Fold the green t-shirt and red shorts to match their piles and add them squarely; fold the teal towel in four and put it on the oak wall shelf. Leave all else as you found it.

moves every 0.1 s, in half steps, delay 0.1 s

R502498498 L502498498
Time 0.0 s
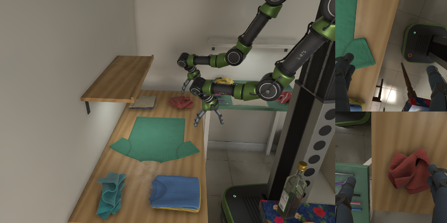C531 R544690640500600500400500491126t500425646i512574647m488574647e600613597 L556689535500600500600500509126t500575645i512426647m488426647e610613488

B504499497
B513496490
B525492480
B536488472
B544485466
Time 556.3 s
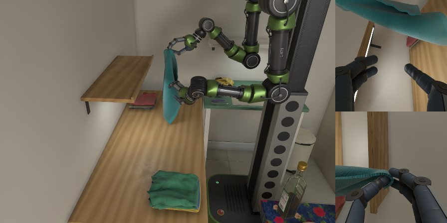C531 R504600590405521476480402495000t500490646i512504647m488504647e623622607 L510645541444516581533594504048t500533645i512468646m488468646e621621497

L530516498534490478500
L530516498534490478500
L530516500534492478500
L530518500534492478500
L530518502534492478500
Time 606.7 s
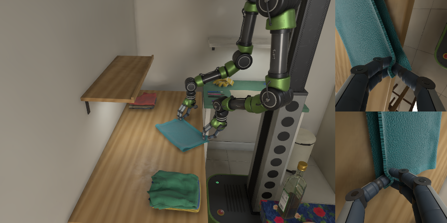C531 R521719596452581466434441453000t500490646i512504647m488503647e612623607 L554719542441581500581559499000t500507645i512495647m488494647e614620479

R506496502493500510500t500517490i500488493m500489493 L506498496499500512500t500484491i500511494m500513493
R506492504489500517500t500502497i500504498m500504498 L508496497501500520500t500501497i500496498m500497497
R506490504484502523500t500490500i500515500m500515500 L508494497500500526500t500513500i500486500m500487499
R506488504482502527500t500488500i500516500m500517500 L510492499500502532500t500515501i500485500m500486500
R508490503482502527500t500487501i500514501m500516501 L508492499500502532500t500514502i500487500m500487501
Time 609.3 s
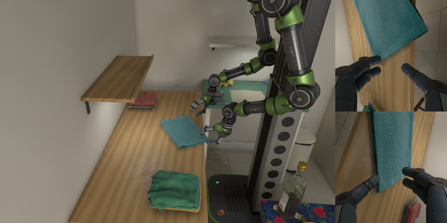C531 R547707593431562463445421471041t500470646i512528646m488528647e650615605 L550709524431567528563574476037t500527645i512474646m488474647e639612474

R554504440500514498500 L452500444500538502500
R553506434500514498500 L454502445500538502500
R549506431500514498500 L456502449500538500500
R545508429500514498500 L459502453498538500500
R539508429500516498500 L465502459498536500500
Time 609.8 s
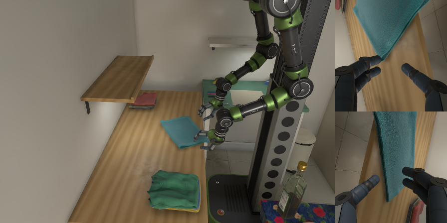C531 R557708580428563471441423476041t500470646i512528646m488528647e650612628 L541709514440567545554575461037t500527645i512474646m488474647e639615498

R533508428500516498500 L468502466500534500500
R529510428500516496500 L472504472500530502500
R527512426500516496500 L474504476502528502500
R525514426500516496500 L477506478502526502500
R524514423500516498500 L477506480502524500500
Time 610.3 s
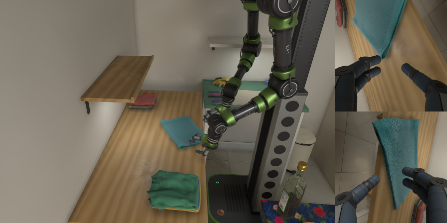C531 R564711564426565481437424483041t500470646i512528646m488528647e631616637 L534710508452566558542576450037t500527645i512474646m488474647e628619503

R520518423500514498500 L479508482502524500500
R518520423500514498500 L481510485502524502500
R514522421500514496500 L485510487502524502500
R512522421500516496500 L487510489500524502500
R509520428500514496500 L491510491500520500500
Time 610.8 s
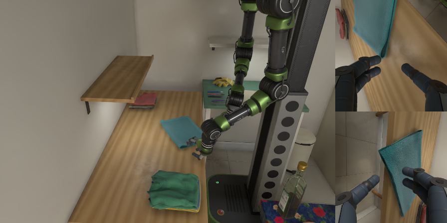C531 R566715550425566488435425489041t500470646i512528646m488528647e619621625 L531712505461564566533577445037t500527645i512474646m488474647e619621502

R506516442500512498500 L492508495500516500500
R503510464 L496504498500510500500
hold
hold
L502500502
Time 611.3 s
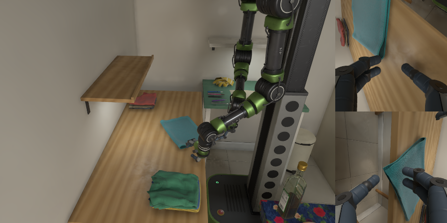C531 R567717542425566492434425493041t500470646i512528646m488528647e615622617 L530713504466564569529577442037t500527645i512474646m488474647e615622501

hold
hold
hold
R502508500500502502500 L498500504502502500500
R500516498500504504500 L497500508
R498526498499506508500 L493500514504502502500
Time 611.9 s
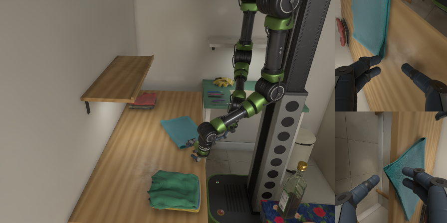C531 R567717542425566493434425493041t500470646i512528646m488528647e615622616 L530713505466564569528577443037t500527645i512474646m488474647e615622501

R496530498497506510500 L491500517
R494530500499508510500 L488500521504502502500
R492526499499508512500 L488502521
R490522499499508510500 L488502523504502502500
R486518501499508510500 L488502523504502502500
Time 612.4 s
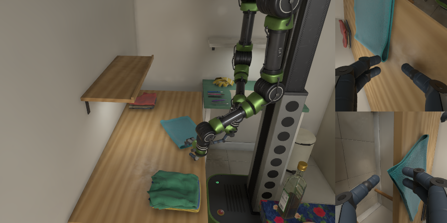C531 R565724542420560497440420497041t500470646i512528646m488528647e613623609 L528714509467562571527578444037t500527645i512474646m488474647e613622500

R480514501499508510500 L488502523504502502500
R474510502499510510500 L486502525504502502500
R470506502499510510500 L486502525504502502500
R470502502499508508500 L486502525504502502500
R470496502 L486502527504504502500
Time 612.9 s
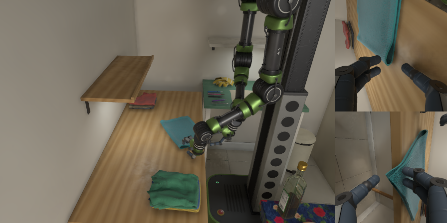C531 R560726542416555501445416501041t500470646i512528646m488528647e612623603 L525714514467560573525580446037t500527645i512474646m488474647e611622498

R472488504 L486500527504504502500
R480482505 L488500525504502502500
R490478503 L488500523504502502500
R498474502 L488500521504502502500
R500470500 L489500519504502502500
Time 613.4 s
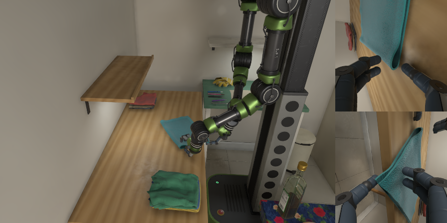C531 R555723543416554502446416502041t500470646i512528646m488528647e612623605 L522715519467557575523582447037t500527645i512474646m488474647e608622497

R500472500 L493502514
R502478500 L497502510
R502486500 L500500506
R502492500
hold
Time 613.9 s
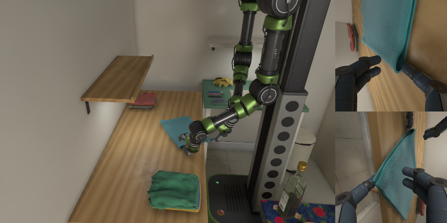C531 R555718543416554502446416502041t500470646i512528646m488528647e613623608 L521715521467556576522583449037t500527645i512474646m488474647e607622497

hold
hold
R502500500t500506500i500495500m500495500
R504502500
R506504500t500506500m500495500
R506504500t500506500i500495500m500495500
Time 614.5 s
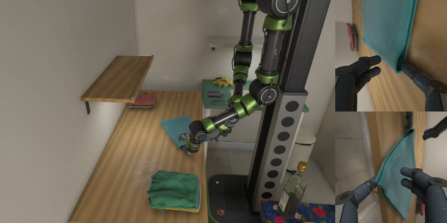C531 R556719543416554502446416502030t500476646i512523646m488523647e613623608 L521715521467556576522583448037t500527645i512474646m488474647e607622497

R506504500t500506500i500495500m500495500
R506504500t500506500m500495500
R506504500t500506500i500495500m500495500
R506504500t500506500i500495500m500495500
R504504500t500506500i500495500m500495500
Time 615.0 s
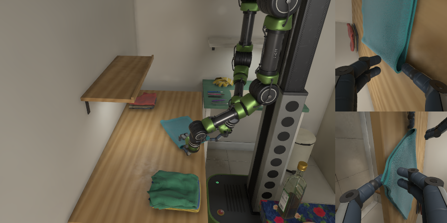C531 R556720543416554502447416502015t500484646i512517646m488517647e613623608 L521715521467556576522583448037t500527645i512474646m488474647e607622497

R504504500t500506500i500495500m500495500
R504504500t500506500i500495500m500495500
R506504500t500506500i500495500m500495500
Rt500506500i500495500m500495500
Rt500507500i500494500m500494500
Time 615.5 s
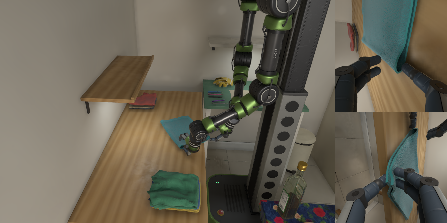C531 R557721543416554502447416502004t500491647i512512647m488512647e613623607 L521715521468556576522583448037t500527645i512474646m488474647e607622497

R502500500t500503499i500493499m500493499
Ri500492499m500492499
Ri500491498m500491498
Ri500491498m500491498
Ri500493498m500496498
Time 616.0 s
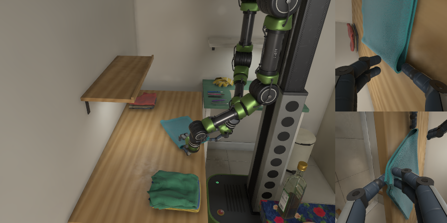C531 R557721543416554502446416502001t500490647i512508648m488507647e613623607 L521715521468556576522583448037t500527645i512474646m488474647e607622497

Rt500515493i500490495m500489495
Rt500524487i500483491m500483491
Rt500530483i500478488m500477488
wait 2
L500498504
L497498510
L495498516
L493498518
L493498520
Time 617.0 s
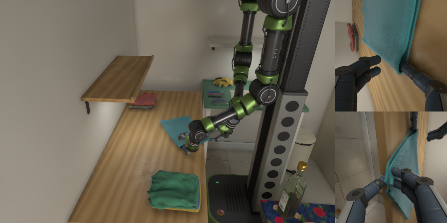C531 R557721543416554502446416502001t500490647i512508648m488507647e613623607 L520715523468556576522583448037t500527645i512474646m488474647e606623497

L493498520
L492500522
L492500522
L495498518
L495498514
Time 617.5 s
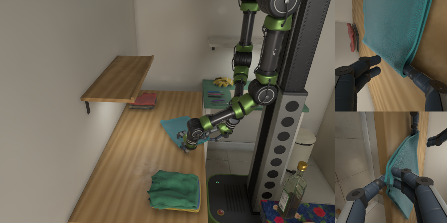C531 R557721543416554502446416502001t500490647i512508648m488507647e613623607 L518715528468556576522583448037t500527645i512474646m488474647e605623497

hold
hold
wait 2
L502500498t500495500i500505500m500506500
L504502498
L504504496t500495500
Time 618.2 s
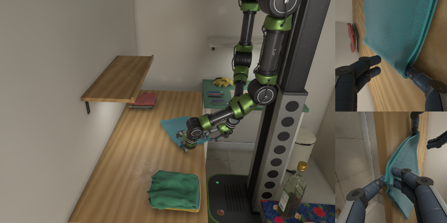C531 R557721543416554502446416502001t500490647i512508648m488507647e613623607 L517715528468556576522583448033t500525645i512476646m488476647e604623497

Lt500495500i500505500m500506500
L504504496t500495500i500505500m500506500
L502504498t500495500i500505500m500506500
L502504496t500495500i500505500m500506500
L502504496t500495500i500505500m500506500
